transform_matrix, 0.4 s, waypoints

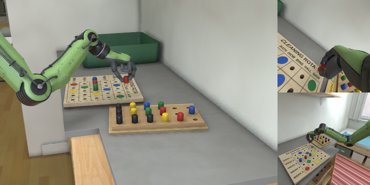R 575 -382 900, 19 -13 -97, 81 -54 23, 15, tips 15 32 124, 23 63 125, 6 62 125, -10 42 56. Base. Camera -363 -1194 1299, 73 58 -35, 62 -79 -1
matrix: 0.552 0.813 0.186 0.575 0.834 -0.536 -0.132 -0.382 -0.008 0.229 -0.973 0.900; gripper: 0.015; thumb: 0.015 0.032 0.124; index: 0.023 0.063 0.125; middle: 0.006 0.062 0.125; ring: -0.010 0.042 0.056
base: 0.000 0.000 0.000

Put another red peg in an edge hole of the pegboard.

matrix: 0.434 0.878 0.200 0.581 0.901 -0.424 -0.097 -0.337 0.000 0.222 -0.975 0.874; gripper: 0.000; thumb: 0.016 0.042 0.121; index: 0.023 0.059 0.123; middle: 0.006 0.058 0.123
